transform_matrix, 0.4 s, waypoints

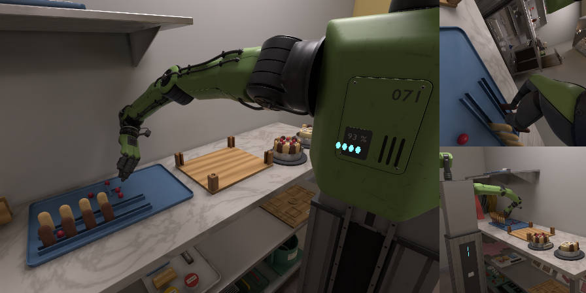R 216 -663 940, 56 -5 -83, 13 99 2, 6, tips 15 32 124, 15 62 126, 6 43 75, -10 40 66. Base. Camera 441 51 1323, -64 -66 -39, -71 70 -3
matrix: -0.819 0.125 0.561 0.216 0.116 0.992 -0.052 -0.663 -0.563 0.023 -0.826 0.940; gripper: 0.006; thumb: 0.015 0.032 0.124; index: 0.015 0.062 0.126; middle: 0.006 0.043 0.075; ring: -0.010 0.040 0.066
base: 0.000 0.000 0.000

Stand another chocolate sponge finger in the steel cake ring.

matrix: -0.817 0.126 0.563 0.214 0.116 0.992 -0.054 -0.663 -0.565 0.021 -0.825 0.940; index: 0.016 0.061 0.126; ring: -0.010 0.041 0.065
base: 0.074 0.002 0.057
